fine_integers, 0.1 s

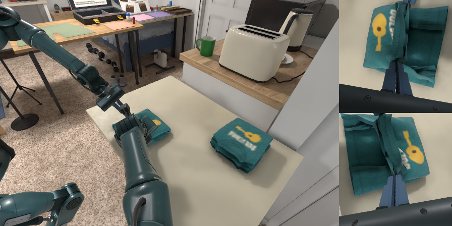R 508 -83 58, 44 39 -81, 89 -7 45, 3. L 517 67 60, 38 -45 -81, -89 6 -46, 4. Base. Camera 287 -451 553, 50 55 -67, 75 -66 3
50815,-8292,5784,20504,21106,9629,317,51706,6671,5986,-19172,22847,-9795,362,0,0,0

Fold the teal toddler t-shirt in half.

49880,-8081,4958,19767,20747,10200,225,50803,6820,5115,-18411,22604,-10447,225,19,0,0
